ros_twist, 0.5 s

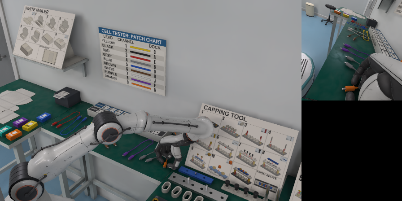R 478 -423 -3, -21 12 -97, 49 87 0, 10, tips 25 44 154, 25 90 156, 9 62 105, -14 57 94, -30 56 85. Base. Camera -620 -691 983, 83 26 -49, 29 -96 -1

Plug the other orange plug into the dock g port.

twist: {linear: {x: 0.001, y: -0.001, z: 0.003}, angular: {x: 0.00, y: 0.00, z: 0.00}}
gripper: {position: 0.002}
thumb: {thumb_x: -0.001, thumb_y: 0.011, thumb_z: 0.000}
index: {index_x: 0.002, index_y: -0.014, index_z: 0.000}
middle: {middle_x: 0.000, middle_y: 0.000, middle_z: 0.000}
ring: {ring_x: 0.000, ring_y: 0.000, ring_z: 0.000}
little: {little_x: 0.000, little_y: 0.000, little_z: 0.000}
cmd_vel: {linear: {x: 0.000, y: 0.000}, angular: {z: 0.000}}
